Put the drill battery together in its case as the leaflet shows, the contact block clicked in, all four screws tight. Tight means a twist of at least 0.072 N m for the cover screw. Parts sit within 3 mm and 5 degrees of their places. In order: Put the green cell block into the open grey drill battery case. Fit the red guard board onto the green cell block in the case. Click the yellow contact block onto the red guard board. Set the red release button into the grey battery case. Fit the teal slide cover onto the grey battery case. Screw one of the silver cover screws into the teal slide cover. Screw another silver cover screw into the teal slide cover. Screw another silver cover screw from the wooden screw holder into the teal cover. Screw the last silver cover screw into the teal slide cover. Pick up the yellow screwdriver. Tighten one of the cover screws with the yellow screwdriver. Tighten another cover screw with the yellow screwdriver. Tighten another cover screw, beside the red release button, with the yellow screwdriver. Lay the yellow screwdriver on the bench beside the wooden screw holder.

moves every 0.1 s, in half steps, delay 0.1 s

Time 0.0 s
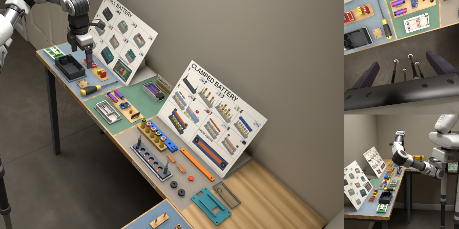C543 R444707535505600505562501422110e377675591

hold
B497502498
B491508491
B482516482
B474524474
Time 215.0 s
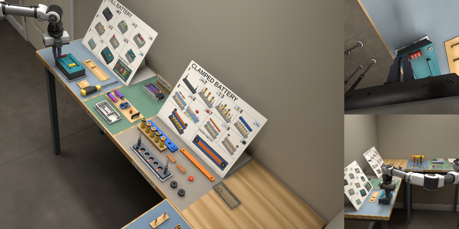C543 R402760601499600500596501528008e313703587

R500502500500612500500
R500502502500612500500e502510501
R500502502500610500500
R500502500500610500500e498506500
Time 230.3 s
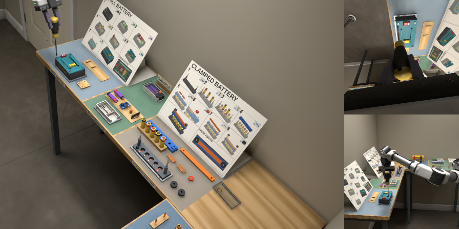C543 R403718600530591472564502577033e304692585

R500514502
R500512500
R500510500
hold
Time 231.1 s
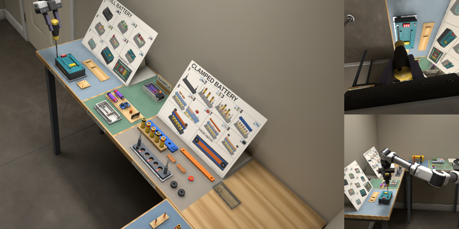C543 R403720600531591472565501576033e305695585

R500506500500540500500e532504502
R500506500500540500500
R500506498500540500500
R500504498500538500500
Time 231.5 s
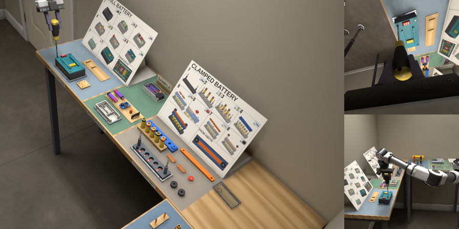C543 R403720600521591464584502554033e312696586

R500506500500538500500e532494498
R500506500500540500500e532478494
R500506498500540500500
R500506498500540500500e533484494
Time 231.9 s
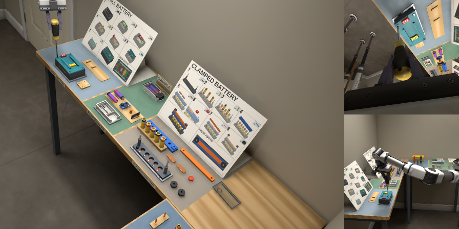C543 R402720600509591459597502525033e319693585

R500506500500542500500e532478490
R500504500500538500500
R500504500500524500500
hold
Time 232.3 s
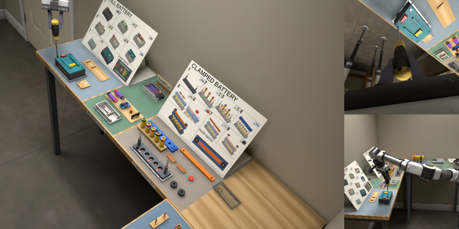C543 R402720600499591458600502502033e325690583

hold
hold
R500502500500490500500
R500498500500478500500
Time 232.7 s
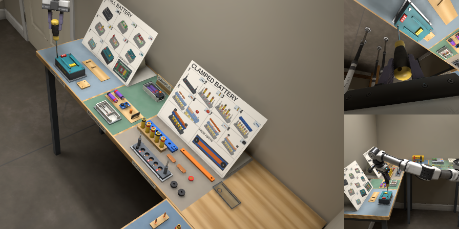C543 R402720600499591458600502502033e325690584

R500482500500482500500
R503466497500490500500e500478494
R513462484500486500500
R522470474500478500500
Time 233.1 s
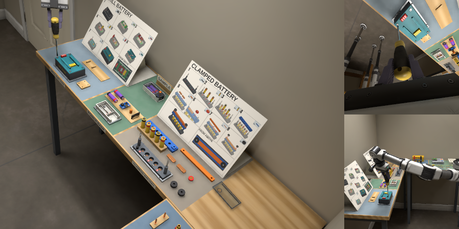C543 R403716600504591458599502514033e323687583

R529482468500470500500
R532494465500466500500
R532500463500464500500e479486497
R532500463500464500500e480484495
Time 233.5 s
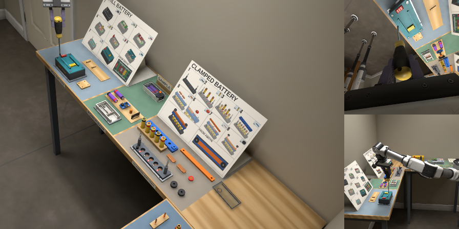C543 R410713591515591461592502539033e320685582

R532500463500464500500e484488496
R534500463500464500500e490500501
R534500463498466500500e492506502
R532500463498466499500e494502501
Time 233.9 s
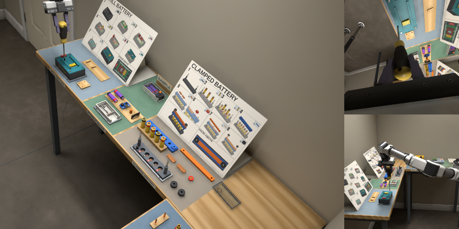C543 R417713583524591467578502562033e317684582

R531504467500468498500e497506503
R526508471500472500500e501512504
R516516482500482500500e501514506
R506522492500492500500
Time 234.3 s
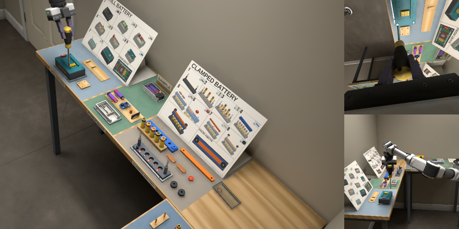C543 R422714577531591472565501576033e317686583

hold
R500506500
hold
hold
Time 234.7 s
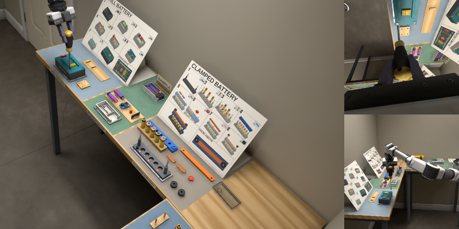C543 R423717577531591473563501577033e317687583

R498506500
R499512502
R500514502
R500512500
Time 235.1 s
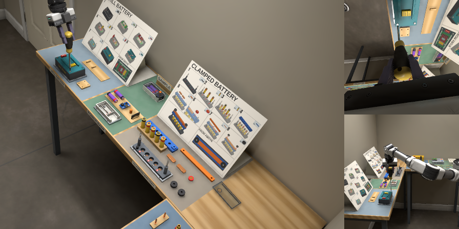C543 R423719577531591473563501577033e316688584

R500512500
R498510500
R500508500
hold
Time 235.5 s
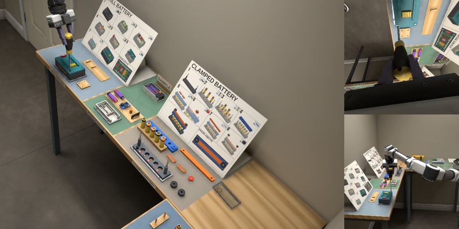C543 R422720577532591473563501577033e316689584

hold
R500508500500516502500
R500508500500532500500e523512502
R500508500500538500500e529512501
R500508498500540500500e531514500
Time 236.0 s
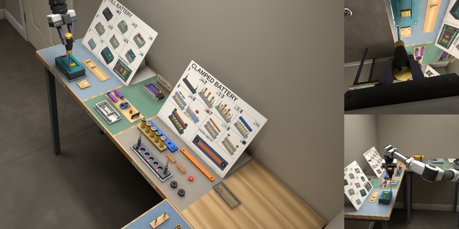C543 R422720577527591468574501567033e320690584

R500506498502540500500
R500506500500540500500
R500506500500540500500
R500506500500540500500
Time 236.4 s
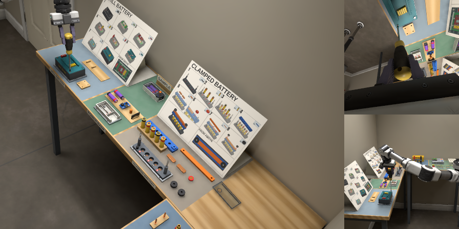C543 R422720577516591462590502543033e327693584

R500506500500540500500e533502494
R498506500500540500500
R498506499502540500500
R498506500500538500500
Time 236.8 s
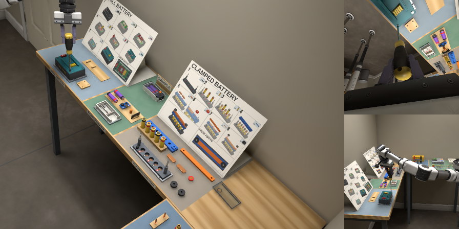C543 R422720577505591458599502515033e335694583

R500506500500524502500
hold
R500506500500504500500
hold
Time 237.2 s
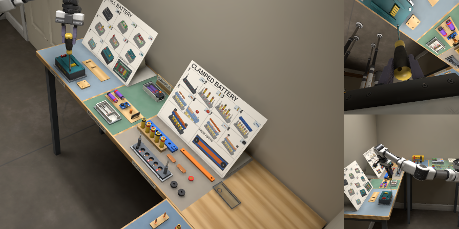C543 R422720577499591458600502502033e338694582

hold
R500504500500488500500
R500500500500476500500e477494506
R500484500500482500500
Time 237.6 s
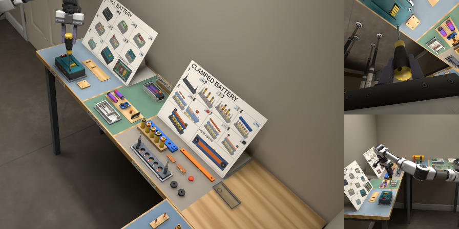C543 R422720577502591458600502508033e335694582

R500468502500492500500
R496462517502488501500
R492468535500478500500
R489482548500472500500e480486501
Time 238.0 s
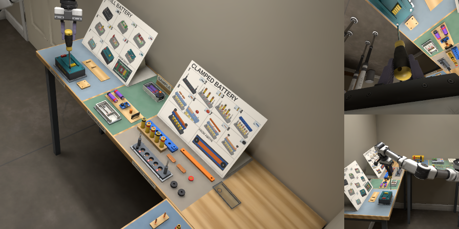C543 R421713581507591459598502521033e334690582

R489494554500468500500e474490502
R489498554500466500500e474494504
R488500557500464500500e474498504
R489500556500466500500e476498502
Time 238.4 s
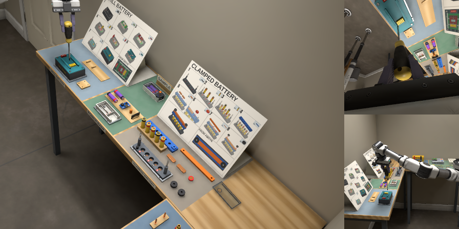C543 R419713592517591462589502545033e329689583

R489500556502466500500
R489500556502466500500
R488500557500466500500
R488504550500468500500
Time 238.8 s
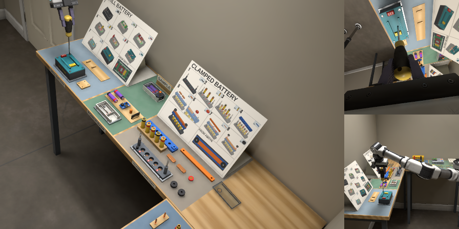C543 R416713605526591468575501566033e325689583

R492510541500474500500
R496516524500486500500e488502501
R499522511500494500500
hold
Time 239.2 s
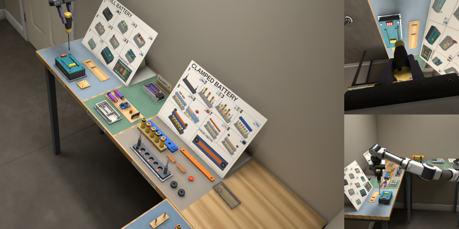C543 R415716611530591472566501575033e322690584

R500504500
hold
R500500498
hold
hold
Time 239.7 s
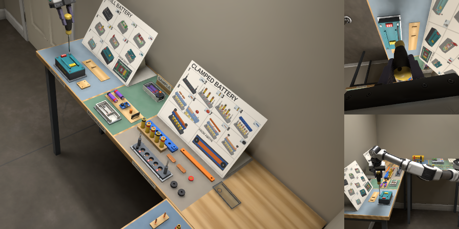C543 R415717611530591472566501575033e322690584

R500506502
R503512503
R502514501
R500514502
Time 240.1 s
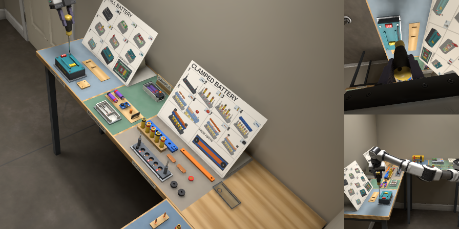C543 R416719611530591472566501575033e322691584

R498512500
R500510500
R500508500500500500500
hold
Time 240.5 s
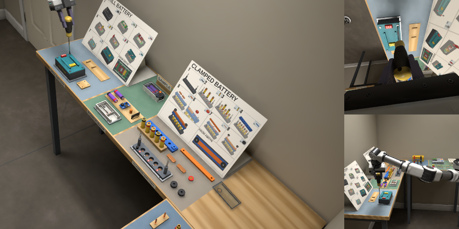C543 R415720611530591472566501575033e322692585

hold
R500508500500516500500
R500508500500532500500
R502508500500538502500e544500493
R500506500500538502500e543498491
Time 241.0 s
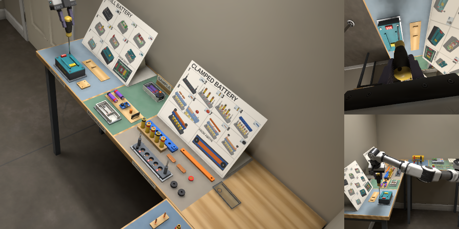C543 R415720611524591466579502562033e327693584

R500506500500540500500
R500506500500540500500
R500506500500540500500
R498506499500540500500
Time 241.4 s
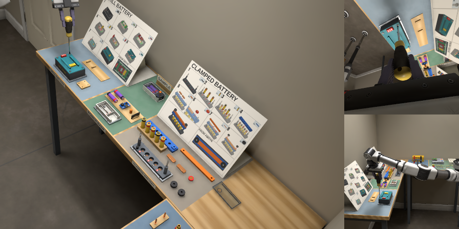C543 R415720611515591461591502540033e338693581

R498506499500540500500e547492482
R500506498500538500500e547476476
R501506498500534502500e546470470
R501508498500528502500e541474473
